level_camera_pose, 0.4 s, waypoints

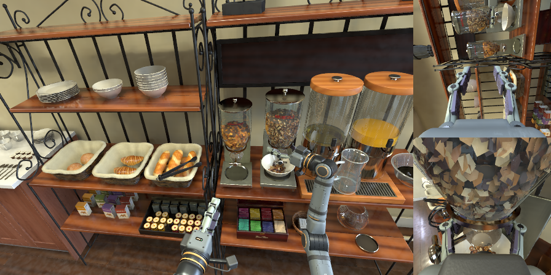R 256 635 846, -67 -1 74, 74 0 67, 69. L -25 553 443, 34 0 94, -7 100 2, 51. Camera 1797, -5 55 83, 100 9 0
R564659462433499574574500567069 L494638361534500594493600502051

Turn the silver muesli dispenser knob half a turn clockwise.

R566663466432499574574499568060 L494638360534500594493600503051
